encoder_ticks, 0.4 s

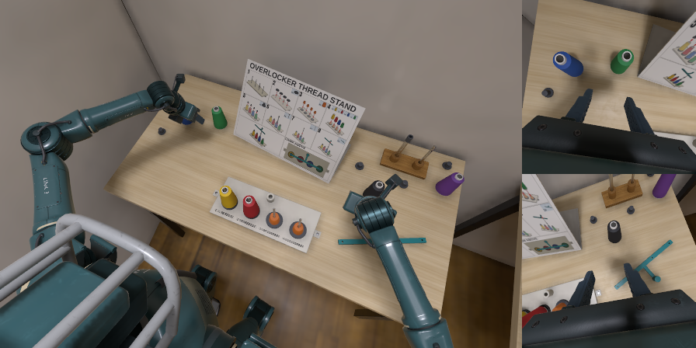R joints 93 63 -85 108 -106 77 46, 528 -301 213, 46 0 -89, 0 -100 0, 53. L joints 102 51 -108 83 -93 64 34, 601 328 155, 36 1 -93, 1 -100 0, 57. Torso joints 374. Base. Camera 181 -207 963, 37 24 -90, 46 -88 -5
3106,2769,1082,3278,841,2929,2574,53,3208,2628,815,2988,985,2777,2433,57,374,0,0,2048

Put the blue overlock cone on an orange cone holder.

3105,2769,1082,3277,841,2929,2574,53,3168,2638,830,2795,1045,2698,2228,57,375,0,0,2048
